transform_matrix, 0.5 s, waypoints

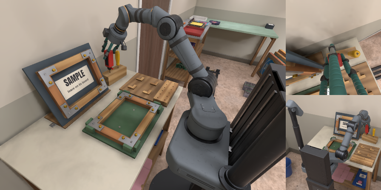R 715 -223 186, 54 -6 -84, 31 -91 27, 49. Base. Camera 124 487 582, 32 -72 -62, -89 -46 7
matrix: 0.778 0.314 0.544 0.715 0.410 -0.910 -0.062 -0.223 0.475 0.272 -0.837 0.186; gripper: 0.049
base: 0.000 0.000 0.000

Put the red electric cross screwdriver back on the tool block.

matrix: 0.778 0.314 0.544 0.714 0.411 -0.910 -0.062 -0.223 0.475 0.272 -0.837 0.186; gripper: 0.074
